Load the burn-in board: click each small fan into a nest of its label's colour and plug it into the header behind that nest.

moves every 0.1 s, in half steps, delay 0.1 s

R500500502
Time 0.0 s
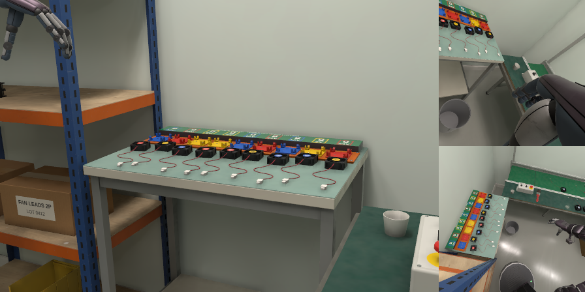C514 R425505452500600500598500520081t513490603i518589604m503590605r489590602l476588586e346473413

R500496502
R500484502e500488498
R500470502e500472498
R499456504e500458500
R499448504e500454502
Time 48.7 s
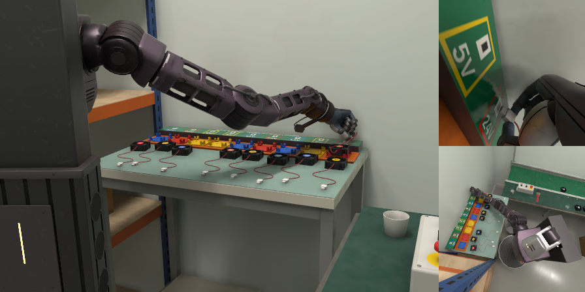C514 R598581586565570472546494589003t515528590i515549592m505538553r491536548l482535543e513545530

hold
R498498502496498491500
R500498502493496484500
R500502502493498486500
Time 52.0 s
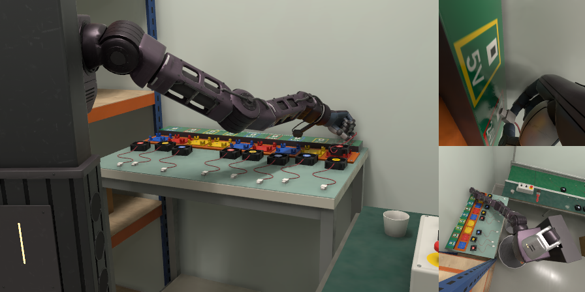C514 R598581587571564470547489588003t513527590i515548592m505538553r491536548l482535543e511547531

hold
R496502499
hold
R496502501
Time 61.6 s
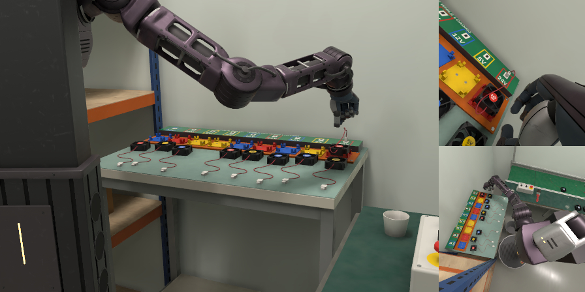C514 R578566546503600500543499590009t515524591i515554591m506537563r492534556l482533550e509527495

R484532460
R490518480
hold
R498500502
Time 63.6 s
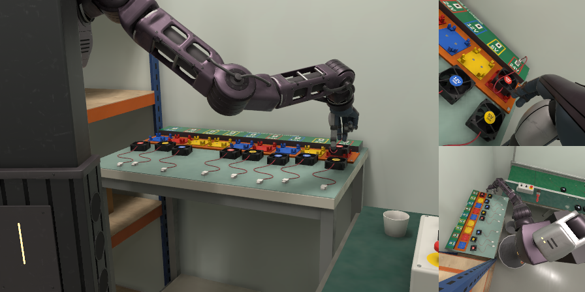C514 R576571541500600500542500591081t513491603i519588604m505585605r492534556l482533550e507529492

hold
hold
R498508500t500510501i500489501m500492500
R498520500i500487501m500488500
R496534499i500494500m500488500
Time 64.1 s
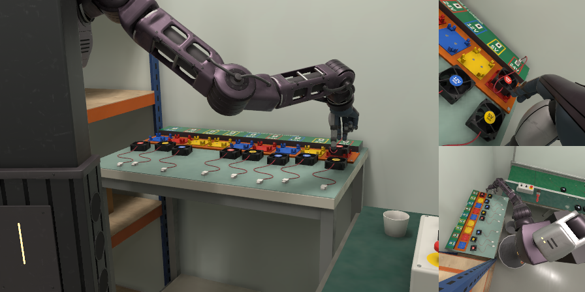C514 R576572541500600500542500591076t513495604i520582605m506585605r492534556l482533550e507529493

R498538502500502500500t500506500i500496500m500495500
R500538508i500498500m500499500
R505532515t500511501i500494501m500497500r500500499l501500499
R509520524t500501500i500499500m500499500r500499500l501500500
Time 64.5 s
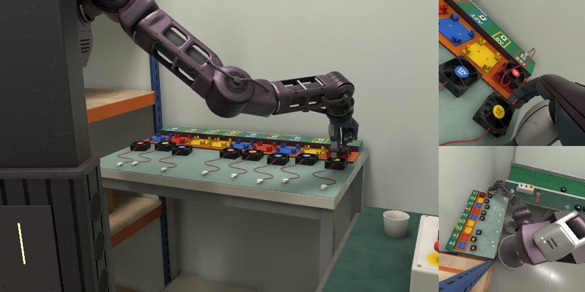C514 R576579542500600500543500590062t513502604i520576605m506577605r492534556l482533550e507530496

R512510529t500499500
R507510524
R504516513
R499516504r500501500
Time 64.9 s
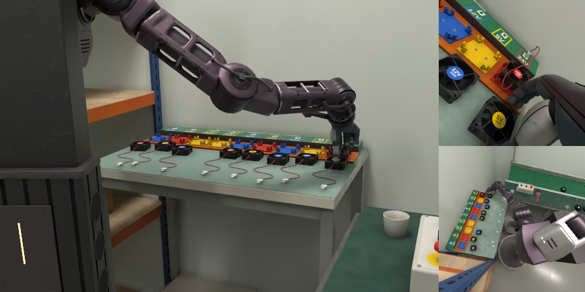C514 R578583546500600500543500590060t513503604i520575605m506576605r492533556l482533550e509529502

R498508502
hold
hold
hold
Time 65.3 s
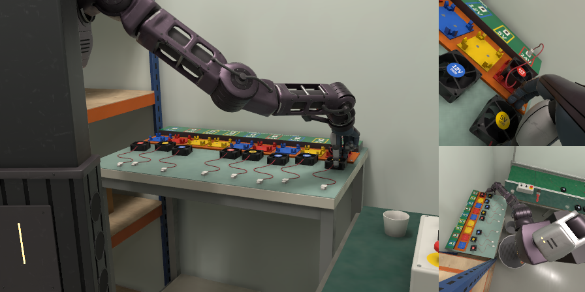C514 R579584547500600500543500590060t513503604i520575605m506576605r492534556l482533550e509529502

R498500500t500505500i500495500m500495500
hold
Rt500505500i500495500m500495500
Rt500505500i500495500m500495500
Rt500505500i500495500m500495500
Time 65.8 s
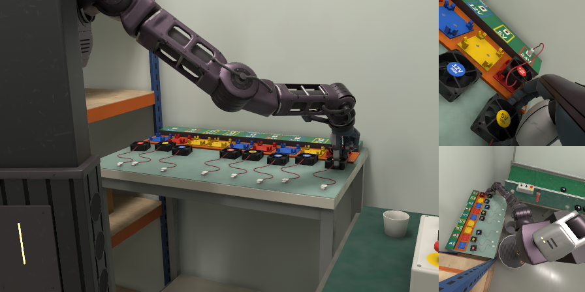C514 R579585546500600500543500590049t513508604i520569605m505570605r492534556l482533550e509529502

Rt500499500i500499500m500495500
Rt500505500i500498500m500498500
Rt501514499i500494500m500495499r500500498l500500498
Rt501522497i499491499m500491498
Rt501521497i499490499r500500497
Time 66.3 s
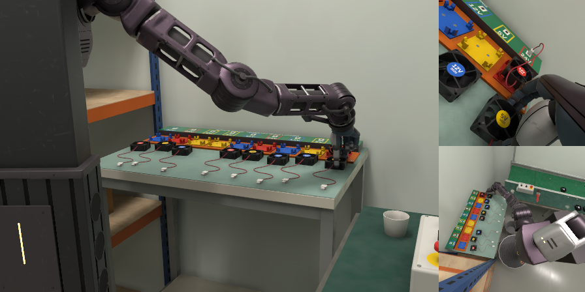C514 R579585546500600500543500590045t513510605i520568606m506568606r492534554l482533548e509529502

R496490501t501521496i499489498m499489497l501500498
R494478499r500500498
R488462500r500500498l500500498
R477444503m500490498r500500498l500500498
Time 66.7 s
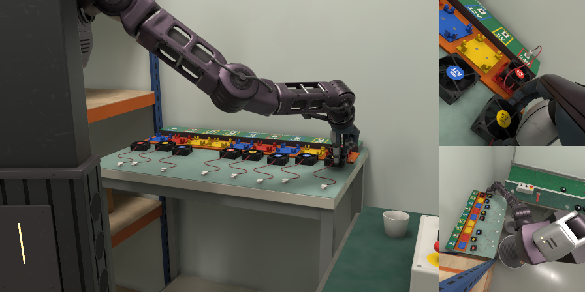C514 R578581546500600500543500590045t512510604i519567605m505567605r492534552l483533546e508529500

R454440515
R429450530r500500498l500501498
R412468543
R402484550e465524472
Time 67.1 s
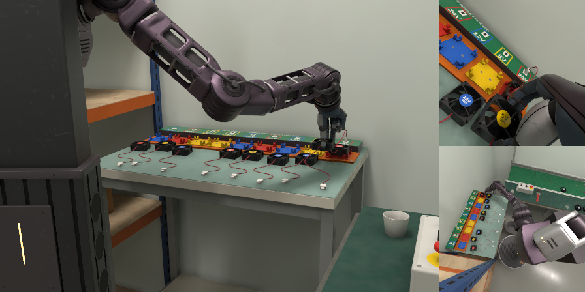C514 R566571551501600500543500590045t512510604i519567605m505567605r492534549l482534544e502534492

R400494551r500501498l500501499
R402498550e473516480
R402498550e479512483
R398500549e480512488
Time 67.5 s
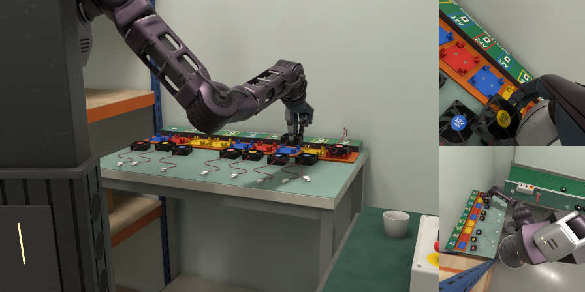C514 R546570561501600500543500590045t512510604i520567605m505567605r492535548l482535543e496538488

R398500549r499501499e487508493
R400500549e489508502
R433500548e510496510
R485502544e528486522
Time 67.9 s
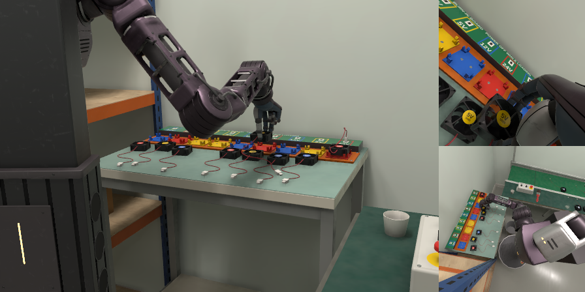C514 R528570570501600500543500590045t512510604i520567605m505567605r491535547l482535543e494539488

R543502531500498500500e540476526
R582500510e542472525
R601498496e542468523
R608498491
